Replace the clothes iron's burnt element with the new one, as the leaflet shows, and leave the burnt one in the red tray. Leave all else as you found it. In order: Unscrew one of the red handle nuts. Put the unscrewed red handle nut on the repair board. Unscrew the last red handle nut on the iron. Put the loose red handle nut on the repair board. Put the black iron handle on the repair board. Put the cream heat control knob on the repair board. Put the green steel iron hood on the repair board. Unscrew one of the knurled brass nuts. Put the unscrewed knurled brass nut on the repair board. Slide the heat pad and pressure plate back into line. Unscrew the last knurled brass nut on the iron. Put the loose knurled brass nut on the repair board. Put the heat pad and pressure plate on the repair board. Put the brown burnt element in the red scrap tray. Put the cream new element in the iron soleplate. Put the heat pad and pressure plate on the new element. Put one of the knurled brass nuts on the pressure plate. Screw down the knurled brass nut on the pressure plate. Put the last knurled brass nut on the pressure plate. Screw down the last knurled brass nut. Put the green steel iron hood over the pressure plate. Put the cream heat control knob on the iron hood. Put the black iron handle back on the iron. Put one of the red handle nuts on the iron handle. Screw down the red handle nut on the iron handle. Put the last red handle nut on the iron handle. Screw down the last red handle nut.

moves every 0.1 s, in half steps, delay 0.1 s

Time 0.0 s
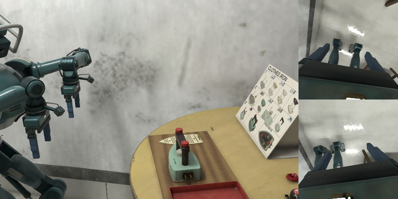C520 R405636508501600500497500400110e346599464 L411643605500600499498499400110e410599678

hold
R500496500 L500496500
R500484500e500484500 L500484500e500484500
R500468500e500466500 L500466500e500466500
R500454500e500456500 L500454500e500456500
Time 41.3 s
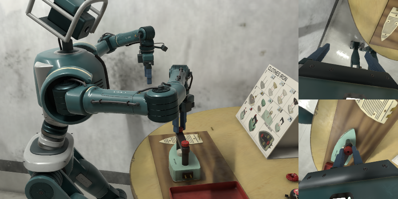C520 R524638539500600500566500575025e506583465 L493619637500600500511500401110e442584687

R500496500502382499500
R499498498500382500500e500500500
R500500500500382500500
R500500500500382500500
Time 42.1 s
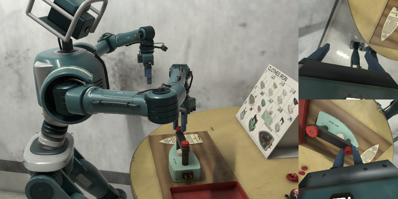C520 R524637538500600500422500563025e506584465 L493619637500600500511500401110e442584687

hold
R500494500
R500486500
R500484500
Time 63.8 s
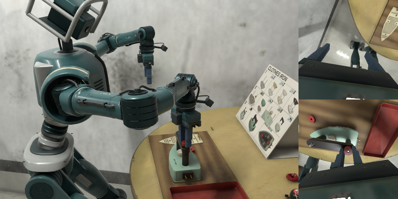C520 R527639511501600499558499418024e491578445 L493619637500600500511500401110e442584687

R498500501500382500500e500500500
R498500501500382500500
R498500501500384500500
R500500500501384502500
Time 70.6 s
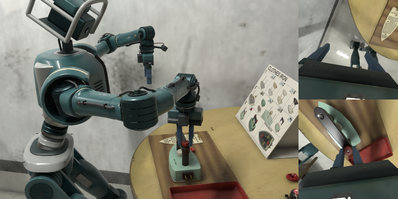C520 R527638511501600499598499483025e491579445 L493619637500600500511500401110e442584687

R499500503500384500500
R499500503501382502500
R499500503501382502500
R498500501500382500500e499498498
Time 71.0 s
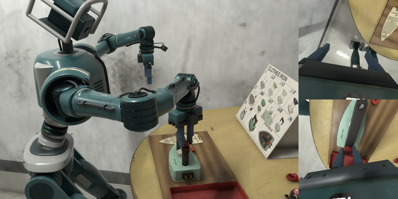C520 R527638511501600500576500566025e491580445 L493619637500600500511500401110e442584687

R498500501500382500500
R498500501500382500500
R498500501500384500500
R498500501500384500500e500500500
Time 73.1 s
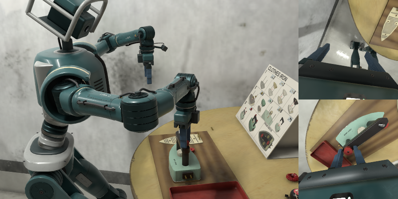C520 R527638511501600500546500589033e491580445 L493619637500600500511500401110e442583688

R500498500500616500500
R500498500500618500500
R500500500500618500500e499494498
R500500500500618500500
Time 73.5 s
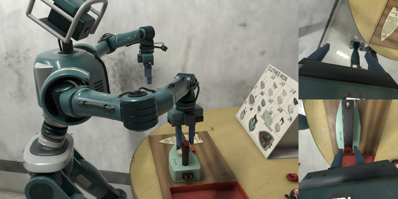C520 R527638511501600500598499521033e491579445 L493619637500600500511500401110e442584687

R500500500500618500500
R500502500501616502500e501496502
R500500500501616502500
R500500500500618500500
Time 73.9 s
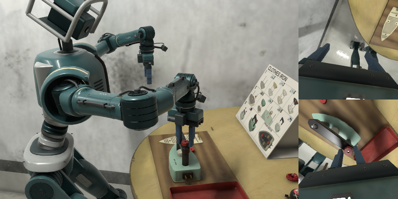C520 R527638511501600500578499438033e491578445 L493619637500600500511500401110e442584687

R500500500500618500500e499492503
R500500500500616500500
R500500500500616500500
R500500500500618500500
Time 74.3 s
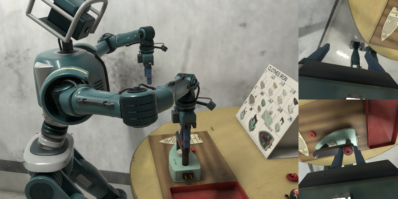C520 R527638511501600500501500400033e491577445 L493619637500600500511500401110e442584687

R500500500500618500500
R500500500500616500500e501494502
R500500500500616500500
R500500500500618500500e499488503
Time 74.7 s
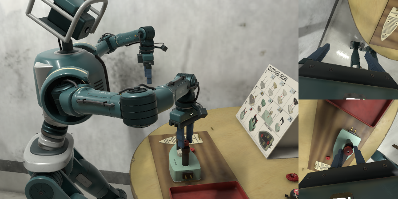C520 R527638511501600500423500436033e491577445 L493619637500600500511500401110e442584687

R500500500500592500467
R500498500500544500500
hold
hold
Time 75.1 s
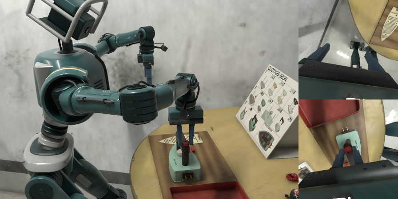C520 R527638511501600500400501494027e491575446 L493619637500600500511500401110e442584687

R500500500500472500500
R500500500500426500500
R500500500500394500500
R500500500500384500500e500500500
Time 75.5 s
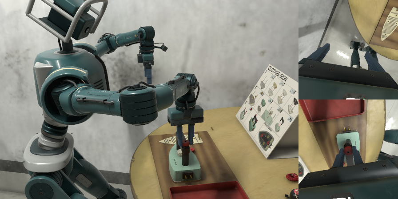C520 R527638511501600500405501469026e491576446 L493619637500600500511500401110e442584687

R500500500500382500500
R500500500500384500500
R500498500501384502500
R500498500500382500500e499500498
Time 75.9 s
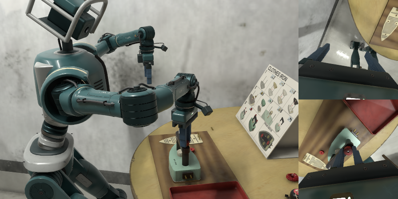C520 R527638511501600500463500407026e491577445 L493619637500600500511500401110e442584687

R500498500500382500500
R500498500500382500500
R500498500500382500500e499500498
R500498500500384500500
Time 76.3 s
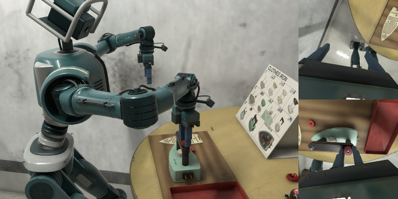C520 R527638511501600500549499413026e491578445 L493619637500600500511500401110e442584687

R500498500500384500500
R500498500500382500500
R500496500500382500500e500500500
R500496500500384500500
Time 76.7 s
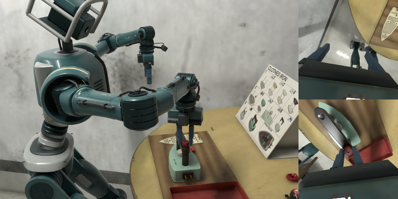C520 R527638511501600499599499483026e491579445 L493619637500600500511500401110e442584687

R500496500500382500500
R500496500500382500500e500500500
R500496500500384500500
R500496500500382500500
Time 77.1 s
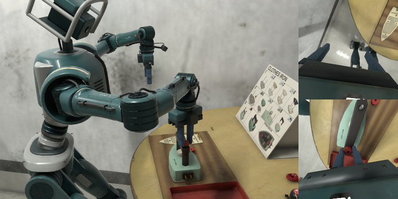C520 R527638511501600499576500565026e491580445 L493619637500600500511500401110e442584687

R498496501500382500500e500500500
R500500500500382500500
R500500500500384500500
R500500500500384500500e500502500
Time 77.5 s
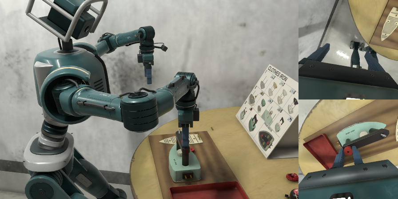C520 R527637512501600500497500600026e491580445 L493619637500600500511500401110e442584687

R500500500500408500500
R500500500500456500500
hold
hold
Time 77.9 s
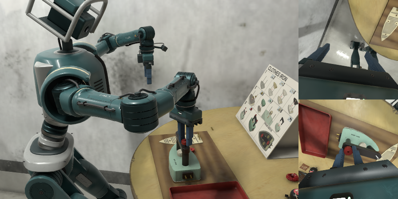C520 R527637512501600500438501579026e491581445 L493619637500600500511500401110e442584687

hold
R500492500
R500486500
R500484500
R500486500
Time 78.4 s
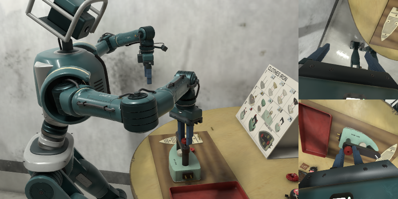C520 R527636511501600500438501579026e491580445 L493619637500600500511500401110e442584687

R500490500
hold
hold
hold
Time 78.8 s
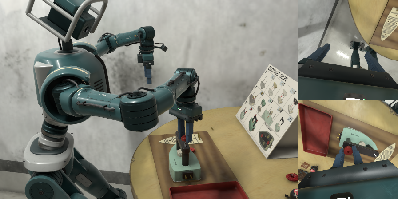C520 R527634511501600500438501579026e491579445 L493619637500600500511500401110e442584687

R501494506500506500500
R504488516500516500500
R508490536500540500500
R514496559501564502500e537488548
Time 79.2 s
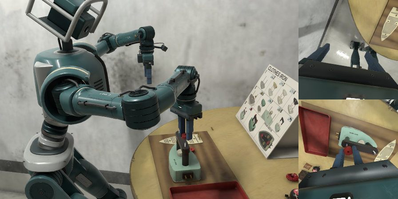C520 R527632514501600500446501584026e492579446 L493619637500600500511500401110e442584687

R519500572501578502500e543482563
R521500577500586500500
R521500580500590500500
R520500583500592500500
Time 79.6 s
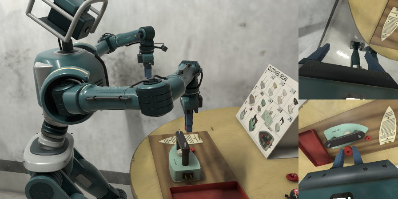C520 R532632530500600500504500600026e501576459 L493619637500600500511500401110e442584687

R520500583500592500500
R522500582499592498500e527488579
R521502580499590498500e522484582
R521502580500590500500
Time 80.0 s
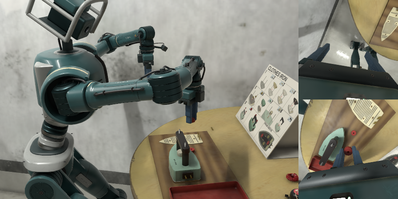C520 R536632548500600499567500574025e509574476 L493619637500600500511500401110e442584687

R520510574500584500500
R516526564500572500500
R510550540501546497500
R504572516501520497500e506528519
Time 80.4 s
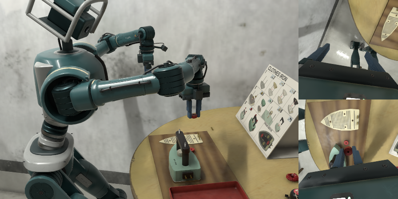C520 R540636563500600499597500525025e512575492 L493619637500600500511500401110e442584687

R501592502
R500602500
R500600500
R500586500500500500500
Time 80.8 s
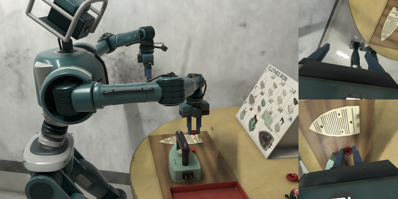C520 R541657564501600500598499521025e513584496 L493619637500600500511500401110e442584687

R499560498e500528509
R499536498
R500522500
R500520500
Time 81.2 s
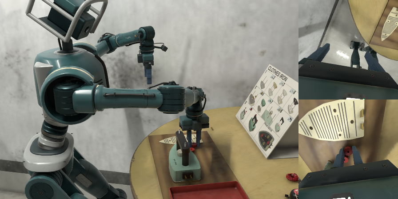C520 R541669564501600499598499521025e513591497 L493619637500600500511500401110e442584687

hold
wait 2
R500504500
R500498500500500500511
hold
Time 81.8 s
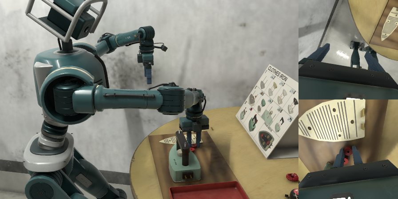C520 R541669564501600500598499521025e513592497 L493619637500600500511500401110e442584687

hold
hold
R500496500
R500478500
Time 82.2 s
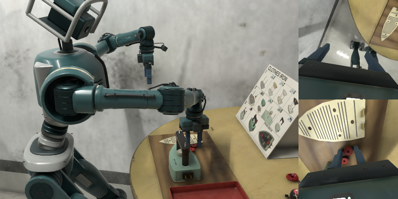C520 R541669564501600500598499521036e513592497 L493619637500600500511500401110e442584687

R500456500
R500436500
R500420500e500452496
R500406500
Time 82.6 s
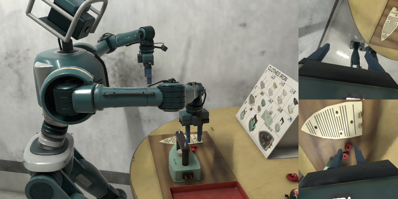C520 R541661564501600500598499521036e513588496 L493619637500600500511500401110e442584687

R499400498
R496410493
R491424480498502501506
R482448450498506501500e488468445
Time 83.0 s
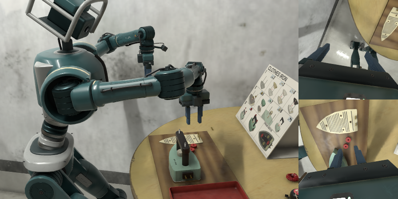C520 R540640563501600500598499521036e512577494 L493619637500600500511500401110e442584687

R473468421500508500500e482472416
R466486404500508500500e476486401
R462496400501508502500e469496396
R462500400501508502500e463498402
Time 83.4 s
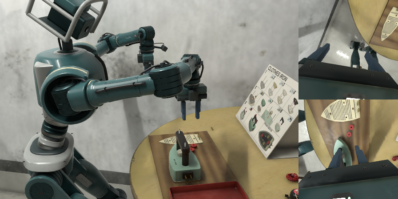C520 R534632548501600500599499516042e509572478 L493619637500600500511500401110e442584687

R464502404498510501500
R471502422498508501500
R481502444
R489502472498502501500
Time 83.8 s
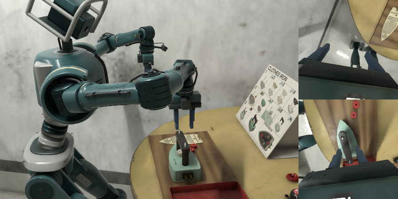C520 R527631528501600500600499509042e500572458 L493619637500600500511500401110e442584688

hold
hold
hold
R499526498501498502500
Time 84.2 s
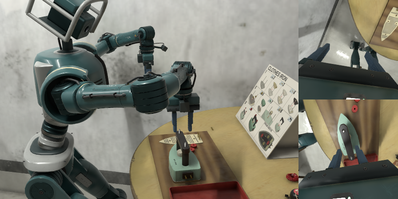C520 R525632525501600499600499509042e498572455 L493619637500600500511500401110e442584688

R500552500
R500560500500498500500
R500552500e505514504
R500538500500498500500e504512503
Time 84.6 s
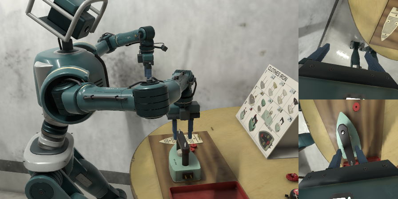C520 R525641525500600499600500510042e499577455 L493619637500600500511500401110e442584687

R501522502e503510501
R500512500
hold
hold
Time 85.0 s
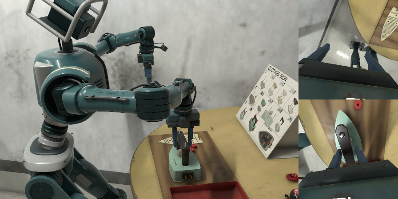C520 R525647525500600499599500511042e500578456 L493619637500600500511500401110e442584687

R500498500502500499460
R500498500502500499460
R500500500500500500460
hold
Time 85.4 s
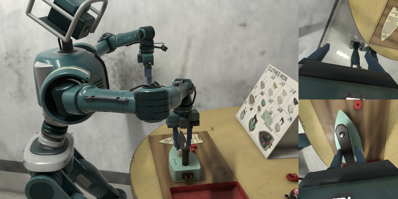C520 R525647525501600500599499511032e499578455 L493619637500600500511500401110e442584687

hold
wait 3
R500490500
R500476500
R501456502
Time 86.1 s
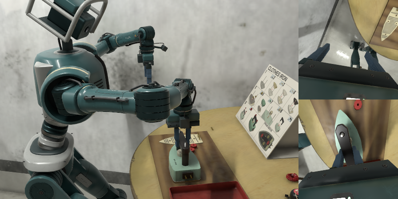C520 R525646525500600500599500511027e499578455 L493619637500600500511500401110e442584687

R500438500
R502428499
R500426500e492464502
R500434500
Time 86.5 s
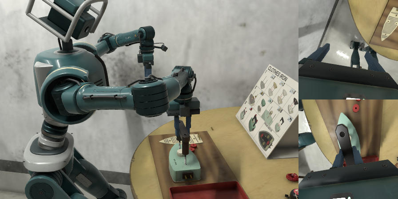C520 R525633525500600500599500511027e498574455 L493619637500600500511500401110e442584687

R500446500
R500470500
hold
R500500500
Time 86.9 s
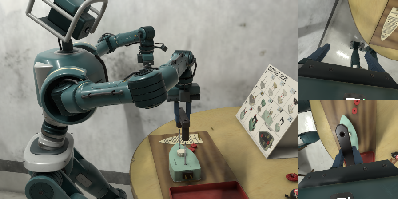C520 R525622525500600500599500511027e497568455 L493619637500600500511500401110e442584687

hold
R502500499499502498500
R514500488499520498500
R528498476500542500500
R543498461501566502500
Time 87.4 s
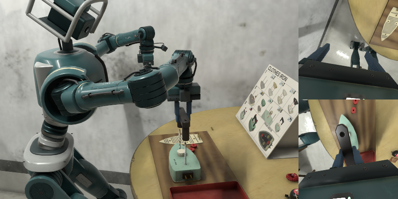C520 R527622524501600500600499505027e497568455 L493619637500600500511500401110e442584687

R554500453500582500500e487494484
R556500449499588498500
R558496448499590498500
R558498448500590500500
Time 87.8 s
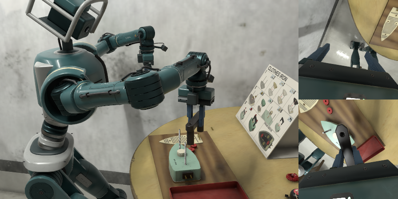C520 R537622514501600500586499449027e494568452 L493619637500600500511500401110e442584687

R556500449500590500500
R556508452499586498500e500500500
R550520457499576498500e501500502
R532540471499550498500
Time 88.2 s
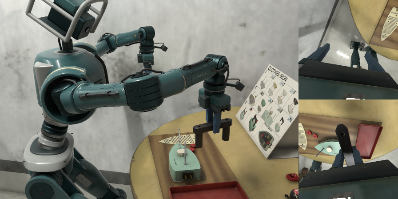C520 R550622502501600500535500406027e494569451 L493619637500600500511500401110e442584687

R513564486500524500500
R504588495
R502602499
R500602500e508536502
